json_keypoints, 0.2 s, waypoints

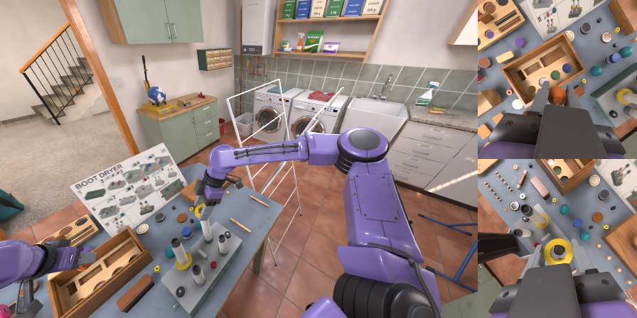R 493 -112 270, 5 42 -91, 99 -11 0, 54. L 537 237 225, 39 -15 -91, -36 -93 0, 33. Base. Camera 125 -44 744, 69 -41 -59, -50 -86 0
{"right": {"points": [487.1, -162.0, 378.5, 456.1, -107.5, 269.7, 529.7, -115.7, 269.8]}, "left": {"points": [489.7, 255.6, 333.6, 527.4, 212.4, 224.9, 546.5, 262.3, 224.9]}, "base": [0.0, 0.0, 0.000]}

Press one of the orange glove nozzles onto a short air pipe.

{"right": {"points": [487.3, -162.0, 375.4, 461.2, -108.0, 266.6, 524.9, -115.2, 266.7]}, "left": {"points": [489.8, 255.6, 333.7, 533.5, 228.0, 224.9, 540.7, 246.6, 224.9]}, "base": [-0.1, 0.0, 0.000]}
